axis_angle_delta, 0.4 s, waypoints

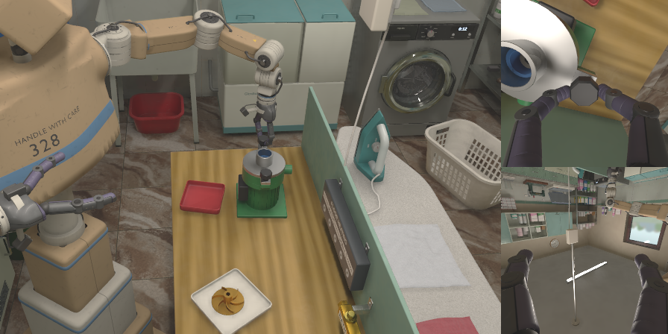R 363 -210 620, 23 97 -7, -97 24 4, 126, tips 0 -74 146, 0 74 147. L 349 584 205, 0 0 -100, -82 57 0, 29, tips 0 23 146, 0 -23 146. Base. Camera 926 -704 1226, -34 70 -63, 88 47 5

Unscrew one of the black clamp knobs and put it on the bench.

right position: 0.0 0.0 0.0; rotation: 0.58 -0.80 -0.13 0.1
left position: -0.1 0.0 0.2; rotation: 0.00 0.00 1.00 52.5; gripper: 1.4; thumb: 0.0 -2.0 -0.8; index: 0.0 2.9 -1.2
base: 0.0 0.0 0.0
